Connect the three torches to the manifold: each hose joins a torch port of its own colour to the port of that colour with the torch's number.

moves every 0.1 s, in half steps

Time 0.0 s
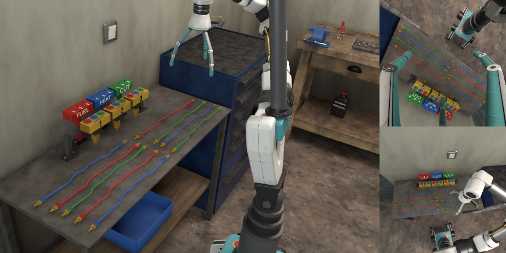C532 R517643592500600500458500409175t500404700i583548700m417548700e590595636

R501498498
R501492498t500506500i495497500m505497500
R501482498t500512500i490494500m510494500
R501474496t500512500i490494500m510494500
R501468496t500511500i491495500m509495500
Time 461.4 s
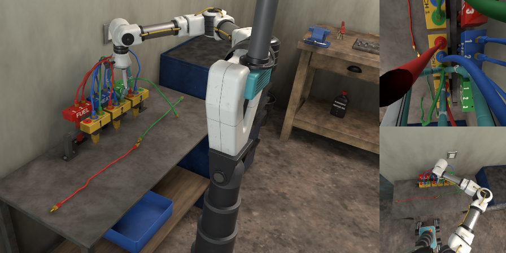C532 R441690604499600501456498590007t500492697i507506698m490506698e532607614

hold
R505518495
R505510495
R505502495
R503498495
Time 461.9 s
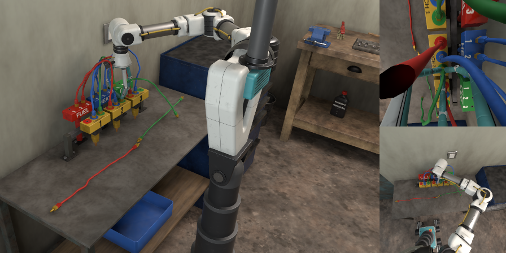C532 R441690604499600501456499590007t500492697i508506698m490506698e532607614

R505498495
R505498495
hold
hold
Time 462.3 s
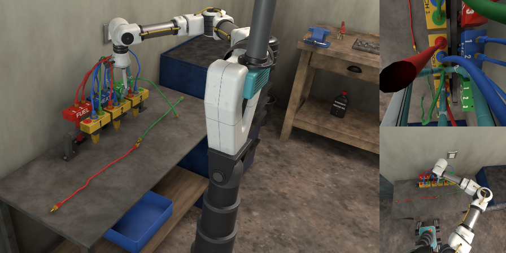C532 R441690604500600501456499590007t500492697i508506698m490506698e532607614

R503504497
R503510497
R503518495
R503524495
hold
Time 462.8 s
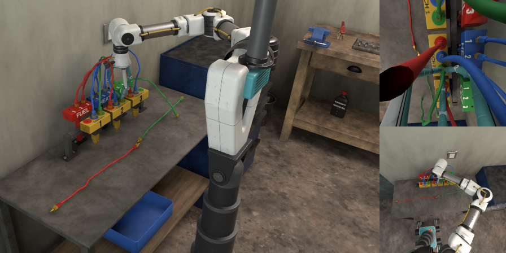C532 R441690604499600501457498590007t500492697i508506698m490506698e532607614

hold
R503524495
hold
R504526493
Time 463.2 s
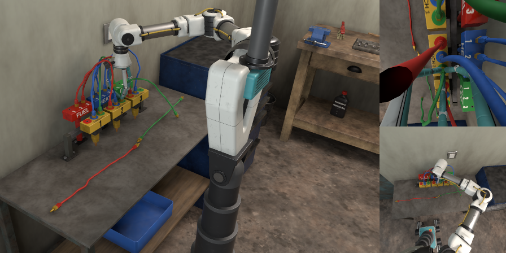C532 R441690604499600501457498590007t500492697i507506698m490506698e532607614

hold
R507528494
R507530496
R505530497
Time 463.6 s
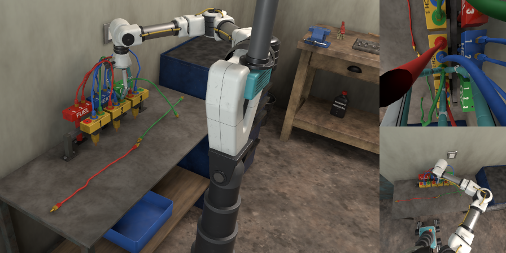C532 R441691604499600502456498590007t500492696i507506698m490506698e532608614

R505532497
hold
R505532495
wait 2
R505524495
R505514495
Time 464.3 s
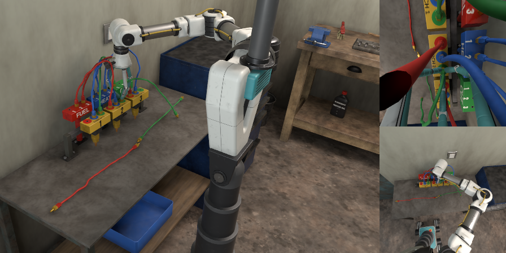C532 R441691604498600501456498590007t500492696i507506697m490506698e532608614

R505506497
R503500497
R505498497
hold
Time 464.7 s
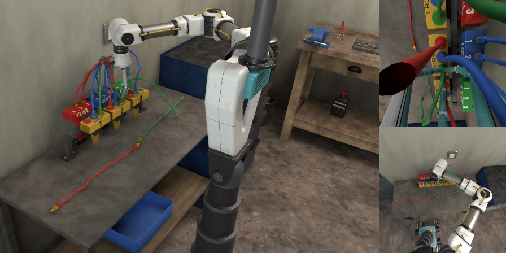C532 R441690604499600501456499590007t500492696i508506698m490506698e533607614

hold
hold
R503506497
R505512497
